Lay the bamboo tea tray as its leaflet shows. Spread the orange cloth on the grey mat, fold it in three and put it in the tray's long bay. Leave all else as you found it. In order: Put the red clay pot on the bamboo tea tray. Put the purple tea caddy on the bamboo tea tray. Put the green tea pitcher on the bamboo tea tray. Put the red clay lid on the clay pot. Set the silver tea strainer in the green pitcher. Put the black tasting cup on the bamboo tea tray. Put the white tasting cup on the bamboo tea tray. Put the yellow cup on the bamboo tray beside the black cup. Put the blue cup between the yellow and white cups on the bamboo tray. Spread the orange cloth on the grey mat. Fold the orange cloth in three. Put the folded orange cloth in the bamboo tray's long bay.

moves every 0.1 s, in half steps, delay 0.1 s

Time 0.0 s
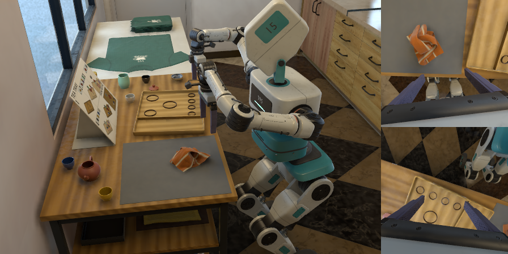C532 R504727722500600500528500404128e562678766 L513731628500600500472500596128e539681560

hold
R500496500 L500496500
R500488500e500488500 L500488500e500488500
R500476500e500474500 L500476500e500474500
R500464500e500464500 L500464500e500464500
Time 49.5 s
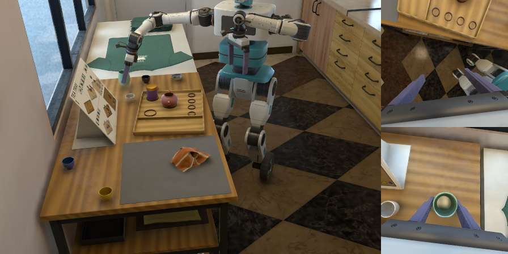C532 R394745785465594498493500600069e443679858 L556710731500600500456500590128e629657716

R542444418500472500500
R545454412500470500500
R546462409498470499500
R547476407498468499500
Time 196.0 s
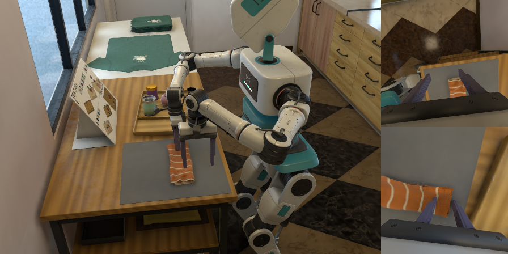C532 R477760628501600496487504599050e492686704 L501719540500600500401500489090e557669494

R503506482
R503506488498500499494
hold
R501506498498500499494
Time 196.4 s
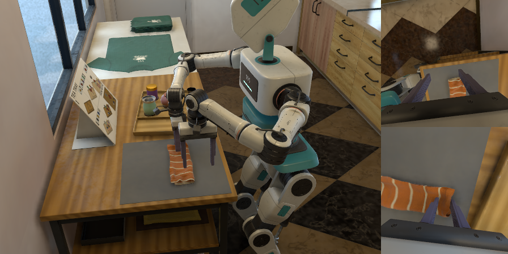C532 R477760625500600495487505599037e491687702 L501719540500600500401500489090e557669494

hold
R502506501500500500494
hold
R501506503503500499494
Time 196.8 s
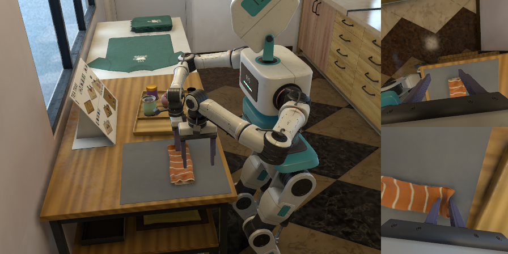C532 R477760625500600494487506599026e491687702 L501719540500600500401500489090e557669494

hold
R500506504503500499494
hold
R501508503502500501494
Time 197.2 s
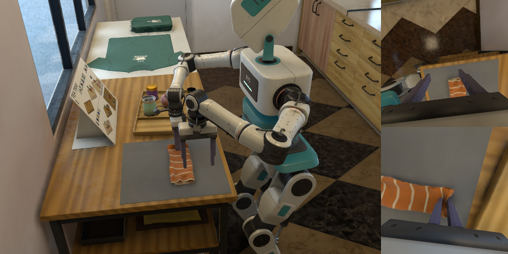C532 R477760624501600494487506599015e491687702 L501719540500600500401500489090e557669494

hold
R501506503501500498497
hold
R502508501500500500497
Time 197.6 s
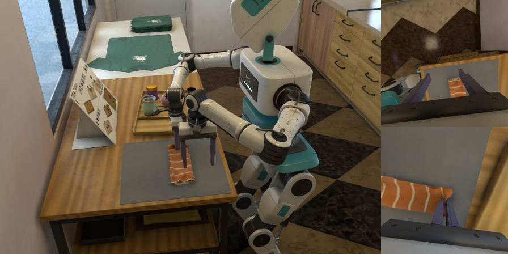C532 R477760625500600495487505599007e491687702 L501719540500600500401500489090e557669494

hold
hold
hold
R503500499
R503492499500502500504
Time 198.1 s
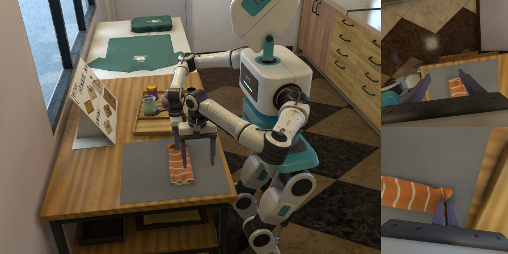C532 R477760625500600494487506599005e491687702 L501719540500600500401500489090e557669494

R502478496
R500464496
R500458496
R501458498
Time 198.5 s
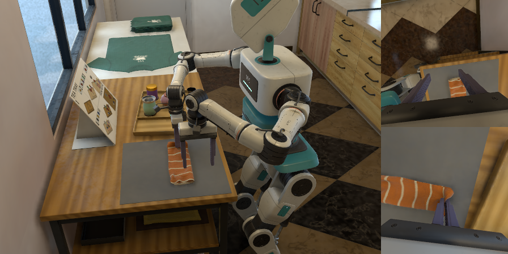C532 R478755624500600494488506599005e491685702 L501719540500600500401500489090e557669494

R501468498503500499500
R499480497
hold
R499498502500500500500
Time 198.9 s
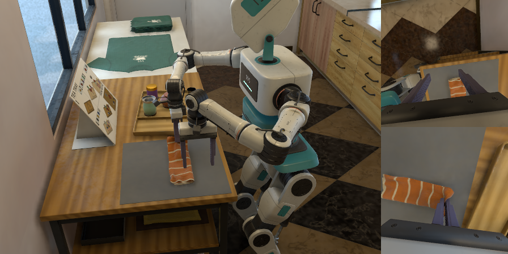C532 R478748624501600495487505599005e490682701 L501719540500600500401500489090e557669494

hold
hold
R502496501500498500500
R503488503500494500500
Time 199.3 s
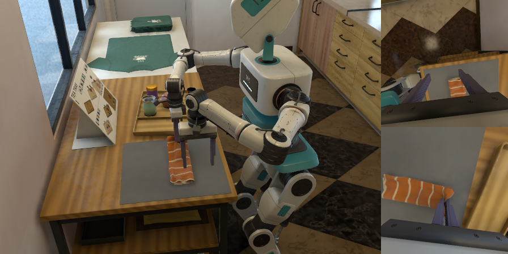C532 R478748624501600495487505599005e490681701 L501719540500600500401500489090e557669494

R502476505502490501500
R506466507504486502500
R510454508504480502500
R509442510503474503500
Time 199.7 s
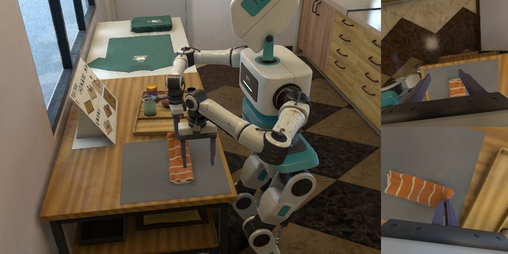C532 R479743625500600496480504598005e490679702 L501719540500600500401500489090e557669494

R511432515503470503500
R512424518503466503500
R514420519505460504500e504456510
R517422518505456504500e505454504
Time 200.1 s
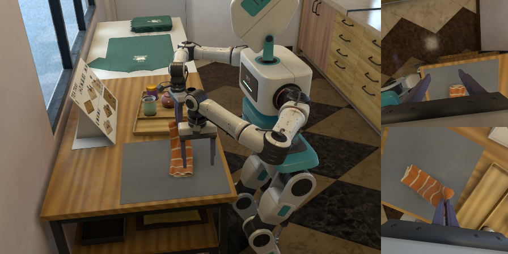C532 R481728628498600497459502591005e491672704 L501719540500600500401500489090e557669494

R517428518505456504500e508454512
R514432519504458506500e513446516
R513438521502458505500e516452519
R516446519502456505500e518458520
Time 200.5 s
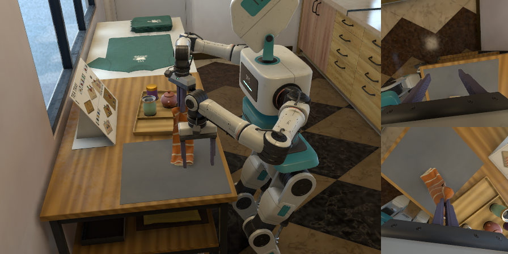C532 R484712632494600499432497573005e492661706 L501719540500600500401500489090e557668494

R515450517501456507500e519460523
R515452517501456507500e517470522
R517456518500456506500e515484521
R516458519500456504500e519482527
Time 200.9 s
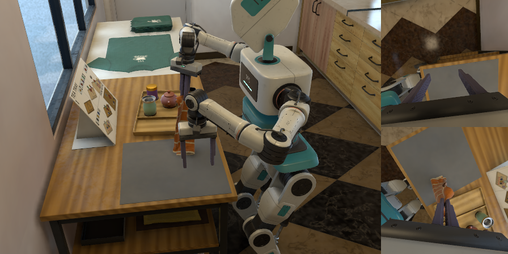C532 R487700636489599497412492547005e496652711 L501719540500600500401500489090e557668494

R516458524500458504500e525474530
R521462528501464503500e525482534
R523468538500470500500
R525474545503474497500e527494539
